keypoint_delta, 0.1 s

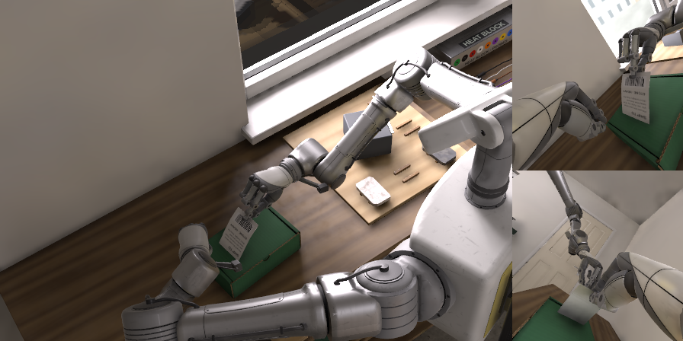R -143 1445 1110, -63 57 -53, -44 -82 -37, 0, tips 17 43 134, 18 55 135, 7 49 68, -11 47 60. L -253 1457 1022, -6 95 30, 20 31 -93, 0, tips 17 -44 134, 25 -55 135, 7 -53 135, -11 -44 65. Base. Camera 2383, -6 75 66, 100 8 0

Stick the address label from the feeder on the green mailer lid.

R508518505502504503498496500t502512495i502487495m500499501r500500500 L508504506499501501499501501t500497499i499503499m500501499r500500500 B500500500
